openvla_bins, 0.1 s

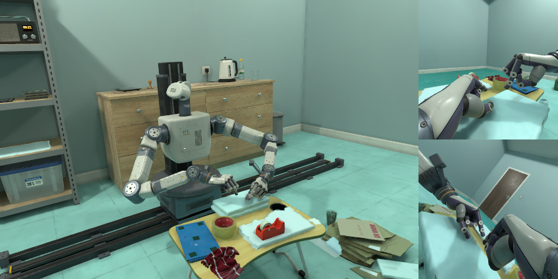R 127 258 1339, 61 79 2, 73 -55 -42, 0, tips 22 44 80, 18 46 124, 6 44 74, -10 40 67, -23 39 60. L 187 284 1367, -67 71 -23, -10 23 97, 12, tips 13 -42 123, 12 -93 127, 6 -45 62, -10 -43 56, -22 -42 51. Base. Camera 978, -5 -96 -27

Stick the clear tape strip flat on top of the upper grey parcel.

135 132 129 128 135 130 1 128 128 128 128 128 128 128 128 128 128 128 128 128 128 128 128 128 128 128 128 128 30 128 128 128 128 128 128 128 128 128 128 128 128 128 128 128 128 128 128
